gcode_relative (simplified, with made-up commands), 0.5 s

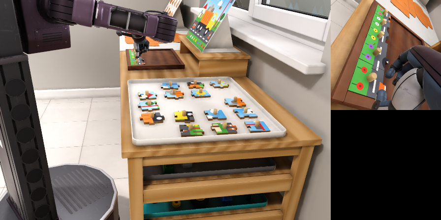R 485 14 797, 1 2 -100, 78 63 2, 12, tips 14 22 91, 14 57 92, 5 36 62, -8 33 55, -18 32 50. Base. Camera -346 -1038 1161, 63 65 -43, 73 -69 2

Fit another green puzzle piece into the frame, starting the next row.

G91 G1 X-34.4 Y-114.4 Z4.9 A-0.5 B0.3 C-20.7 S11.9
